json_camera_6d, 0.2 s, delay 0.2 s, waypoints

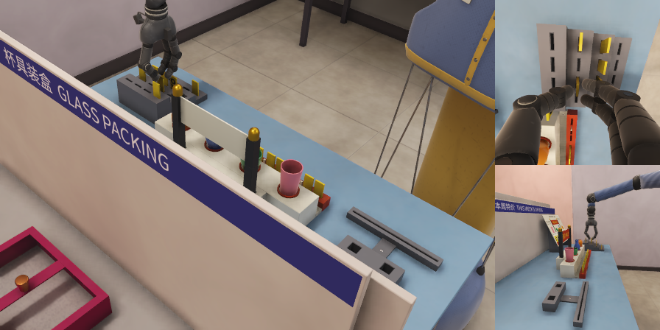R -253 -268 1544, -6 75 66, 66 -47 59, 13, tips 0 -18 177, 15 17 178, -15 17 178. Base. Camera 942, 6 -75 -65
{"arm": {"position": [-0.253, -0.268, 1.544], "rotation": [-0.753, -0.467, 0.464, 0.655, -0.470, 0.591], "gripper": 0.013, "thumb": [0.000, -0.018, 0.177], "index": [0.015, 0.017, 0.178], "middle": [-0.015, 0.017, 0.178]}, "base": [0.000, 0.000, 0.000]}

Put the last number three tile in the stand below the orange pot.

{"arm": {"position": [-0.253, -0.258, 1.552], "rotation": [-0.753, -0.463, 0.468, 0.656, -0.472, 0.589], "gripper": 0.000, "thumb": [0.000, -0.011, 0.177], "index": [0.015, 0.010, 0.178], "middle": [-0.015, 0.010, 0.178]}, "base": [0.000, 0.001, 0.000]}
